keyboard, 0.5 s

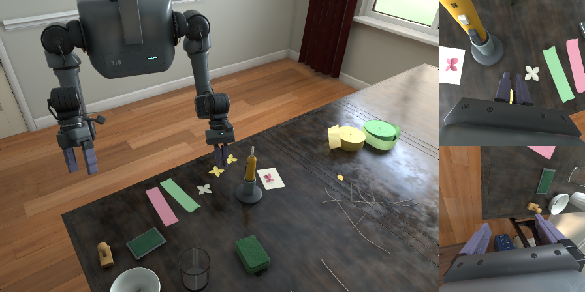R -399 654 732, 16 89 -43, 79 -37 -48, 94. L 20 742 865, 9 87 -49, -98 0 -18, 13. Base. Camera 828, 1 61 79, 100 -1 0

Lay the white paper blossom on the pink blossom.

L> a8 s5
